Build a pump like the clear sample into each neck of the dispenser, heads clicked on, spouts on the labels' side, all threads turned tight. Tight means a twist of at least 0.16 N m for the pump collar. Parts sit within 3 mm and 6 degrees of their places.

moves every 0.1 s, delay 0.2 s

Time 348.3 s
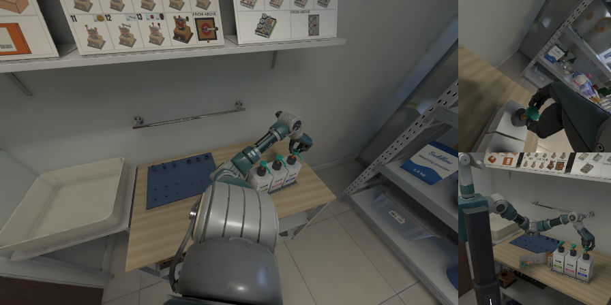C545 R580631389501600500596499528024t515526624i524564625m505565625r490543556l478542551e495613334 E416545

hold
hold
R499500499t501512498i499495499m500495498
R499503499t499500500i500499500m500499500
R499505499t500499500i500501500m500501500
R499507499t500499500i500502500m500502500
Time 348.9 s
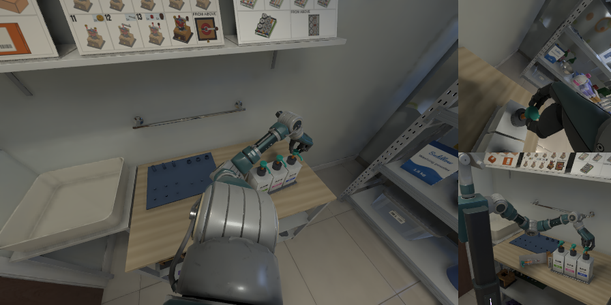C545 R581631389501600500596499528026t514524624i524564625m505566625r490543556l478542551e495614334 E416545

R499507499t500499500i500502500m500502500
Rt500498500i500503500m500503500
R499490499t501492500i500509500m500508500r500498504l500499503
R497473499500498500500t501494500i500509500m500508500
R483465498500491500500t500497500i499506500r500498507l501498506
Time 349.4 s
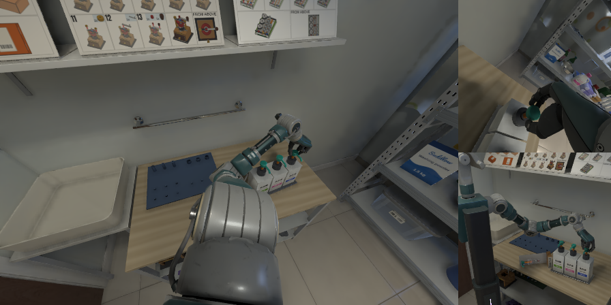C545 R580633389501600500596499528035t514520624i524570625m506571625r490543557l478541552e495614334 E416545

R466468496500482500500m501502500r500500504l500499503e489503496
R448478495500473501500r500500504l500500503e481512487
R437488495500468501500i500501500l500500502e476516480
R432496495500465501500r500500502e474517477
R431499495500465501500e476516476
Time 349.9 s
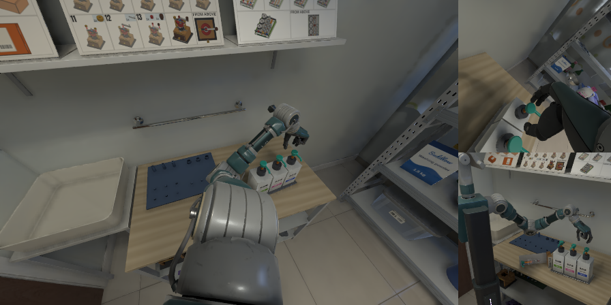C545 R565620387501600500584499555044t515517624i523576625m506576625r490541564l478540557e488617330 E416545

R432502494500465501500r500499501l501500501e479514476
R432503494500464502500r500499501e481512476
R432504495500464502500
R433506495500465501500
R436508495499467501500
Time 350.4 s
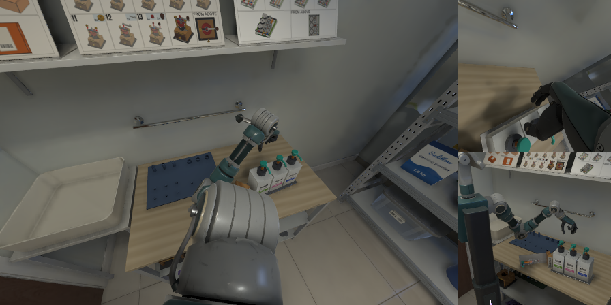C545 R530620385501600501536499593044t515517624i524576625m507576625r490540566l479540559e477624317 E416545

R441510495499469502500
R453510496500475502500
R467510496500482501500
R483506497500490501500
hold
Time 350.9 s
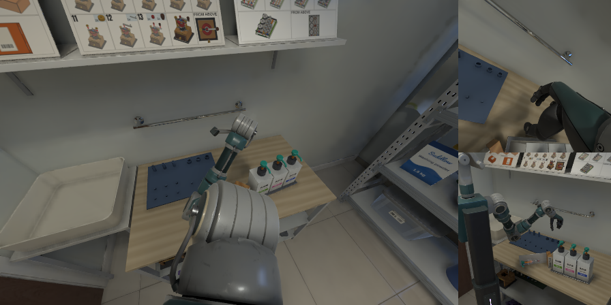C545 R501624384501600500484500599044t515517624i524576625m507576625r490540566l479540559e472627308 E416545

hold
hold
hold
hold
R501500499
